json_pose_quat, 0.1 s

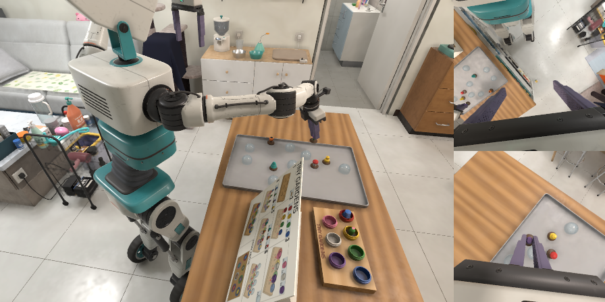R 641 -467 106, 29 -18 -94, -53 -85 0, 17. L 431 89 468, 0 0 -100, 0 100 0, 128. Base. Camera -345 -760 781, 60 50 -63, 64 -77 0
{"right": {"position": [0.641, -0.467, 0.106], "rotation": [0.049, 0.946, -0.273, 0.167], "gripper": 0.017}, "left": {"position": [0.431, 0.089, 0.468], "rotation": [0.000, 0.000, -1.000, 0.000], "gripper": 0.128}, "base": [0.000, 0.000, 0.000]}

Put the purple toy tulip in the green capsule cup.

{"right": {"position": [0.618, -0.510, 0.121], "rotation": [0.060, 0.925, -0.338, 0.163], "gripper": 0.008}, "left": {"position": [0.432, 0.089, 0.468]}, "base": [0.000, 0.000, -0.001]}
